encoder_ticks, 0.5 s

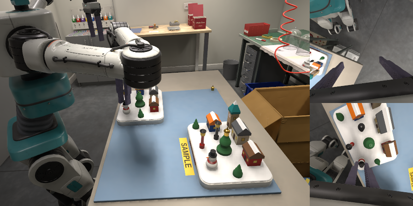R joints 82 56 -81 134 -85 100 52, 293 -213 93, -11 -6 -99, 46 -89 0, 22. L joints 131 53 -105 113 -61 98 -121, 373 235 264, 0 0 -100, 0 100 0, 128. Torso joints 371. Base. Camera 42 -856 473, 45 74 -51, 83 -55 -6
2984,2680,1130,3572,1076,3184,2635,22,3539,2657,853,3339,1356,3159,668,128,371,0,0,2048

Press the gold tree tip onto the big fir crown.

3034,2688,1157,3505,1094,3187,2574,22,3537,2656,852,3338,1355,3157,668,128,372,0,0,2048
